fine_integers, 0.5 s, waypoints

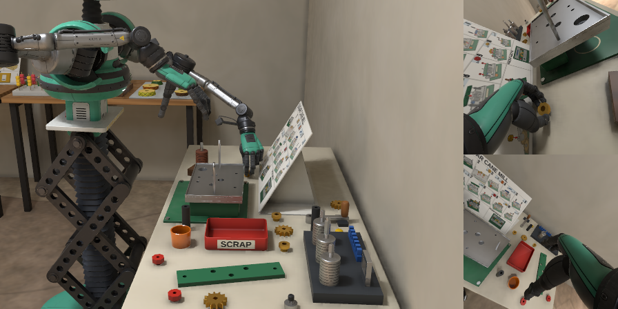R 339 -380 355, 0 0 -100, 100 -1 0, 96, tips 15 -12 123, 21 106 124, 4 106 125, -13 107 122, -28 104 102. L 518 81 23, 0 0 -100, -25 97 0, 22, tips 15 -27 124, 23 -65 125, 6 -64 125, -9 -40 61, -21 -39 55. Base. Camera 478 -1682 692, -1 95 -33, 100 1 0
33950,-37987,35522,-22287,-22108,9,9600,1493,-1205,12306,2112,10565,12424,394,10633,12532,-1255,10669,12162,-2816,10436,10223,51844,8091,2295,3998,-31127,-36,2200,1488,-2714,12399,2338,-6459,12529,605,-6367,12451,-943,-3994,6101,-2053,-3923,5494,0,0,0

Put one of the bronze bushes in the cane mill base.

33925,-37970,35516,-22216,-22210,2,9600,1492,-1201,12307,2113,10562,12425,393,10631,12533,-1256,10666,12164,-2816,10434,10224,51803,8136,8703,4134,-31101,-68,740,1592,-3734,12191,2254,-5860,12360,600,-5961,12274,-989,-4040,5761,-2085,-4031,5146,0,0,0
